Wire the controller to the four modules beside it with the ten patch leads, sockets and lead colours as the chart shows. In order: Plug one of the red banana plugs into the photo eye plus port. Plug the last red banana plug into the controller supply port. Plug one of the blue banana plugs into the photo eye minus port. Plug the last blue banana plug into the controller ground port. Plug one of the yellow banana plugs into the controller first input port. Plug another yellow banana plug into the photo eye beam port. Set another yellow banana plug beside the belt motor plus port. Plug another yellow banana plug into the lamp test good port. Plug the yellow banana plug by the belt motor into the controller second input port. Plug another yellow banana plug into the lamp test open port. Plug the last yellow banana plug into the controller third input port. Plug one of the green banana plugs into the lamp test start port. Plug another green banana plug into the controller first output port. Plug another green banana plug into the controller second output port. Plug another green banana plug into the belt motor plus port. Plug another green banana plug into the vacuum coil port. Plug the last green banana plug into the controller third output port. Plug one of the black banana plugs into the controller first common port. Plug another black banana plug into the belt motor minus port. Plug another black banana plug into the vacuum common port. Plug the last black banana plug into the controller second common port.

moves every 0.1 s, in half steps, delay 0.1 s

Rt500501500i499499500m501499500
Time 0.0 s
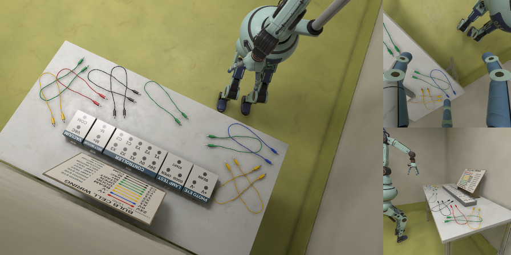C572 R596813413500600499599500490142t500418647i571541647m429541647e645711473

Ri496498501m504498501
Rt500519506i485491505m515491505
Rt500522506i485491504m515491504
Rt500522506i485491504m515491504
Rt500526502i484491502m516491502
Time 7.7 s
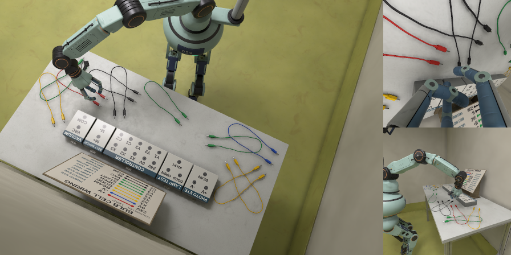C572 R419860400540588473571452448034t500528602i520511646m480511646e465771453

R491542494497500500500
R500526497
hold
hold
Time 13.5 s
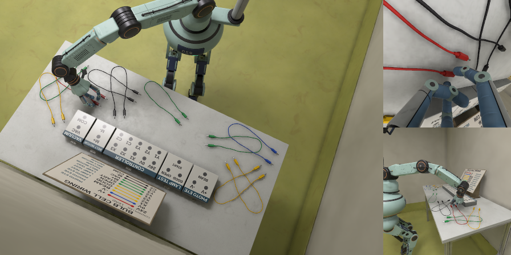C572 R416877399542587473573450453033t500528602i520511646m480511646e461787452

R500504500
hold
hold
Ri494497501m506497501
Ri487493493m513493493
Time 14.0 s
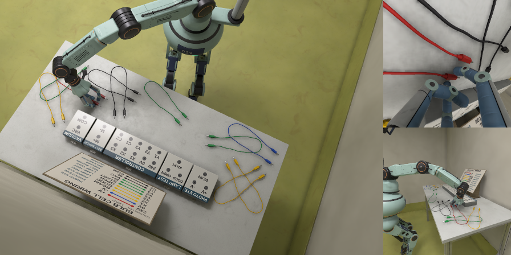C572 R416878399542587472573450453033t500528602i520511646m480511646e461789452

Ri487492493m513492493
Ri487493492m513492492
Ri487494492m513494492
Rm513495492
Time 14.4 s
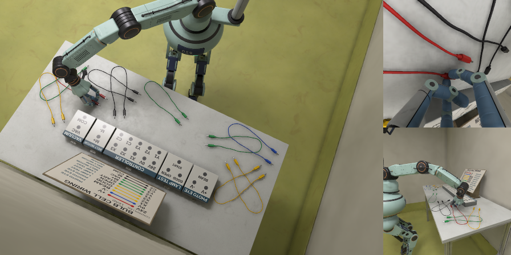C572 R416878399542587472573450453019t500528602i511504642m489504643e461788452

Rm513496492
Rt500500498
Rt500499497m512497493
hold
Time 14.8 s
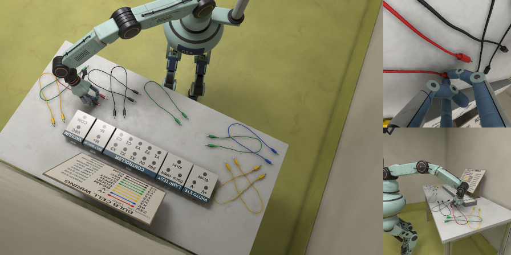C572 R416877399542587472573450453017t500528601i511504642m490504642e461788452

hold
hold
R500490500
R500474500
R499460501t500501502i491497495m509498495
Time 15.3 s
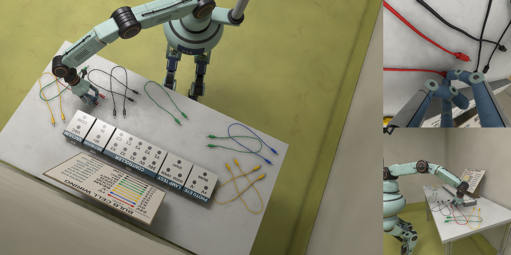C572 R416876399542587472573450453010t500527599i506502639m494502639e461788452

R499452501t500501503i492498496
R500448500t500501502m507499496
R500454500t500500498
R500474500
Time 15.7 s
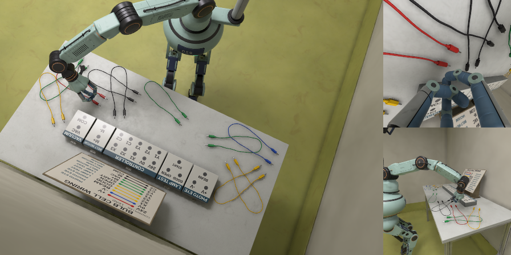C572 R416865399541587472573450453011t500528602i506501639m494502639e462781453

hold
hold
R500500500
Rt500500501i503504504m498503504
Ri512509507m488509507
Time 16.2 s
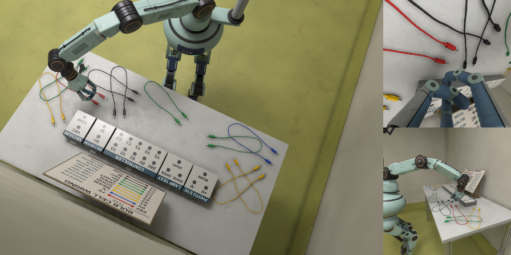C572 R416863399542587472573450453011t500528599i506501640m494502640e463779453

Rt500500502m488509507
Rt500500502i510507503m489506504
Rt500500501
Rt500500498i503502501
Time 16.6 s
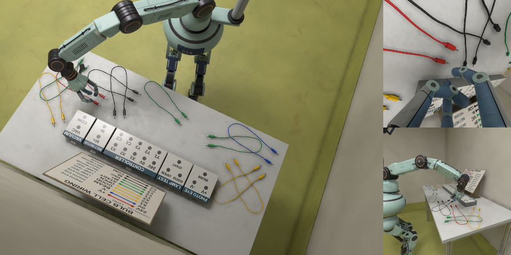C572 R416863399542587472573450453030t500528602i517510646m482510646e463779453

Rm499501500
hold
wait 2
R500514500t500500501
R500528500
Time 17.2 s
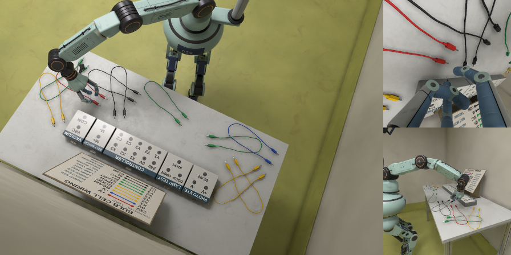C572 R416863399542587472573450453033t500528599i520511647m480511647e463779453

R500530500t500500502
R500524500t500500502
R500514500
hold
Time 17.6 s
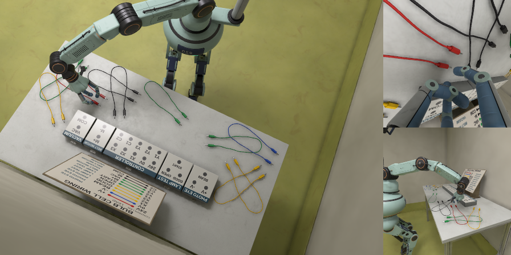C572 R416869399542587473573450453033t500528601i520511647m480511647e462783452

hold
R500500500
R500504500
R499522501500502500500
R499540501
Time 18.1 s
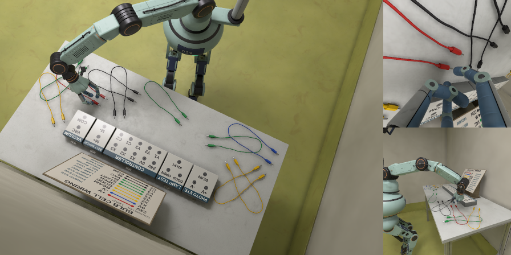C572 R416870399542587472573450453033t500528602i520511647m480511647e462783452

R499542501
R497530500
R499516501
hold
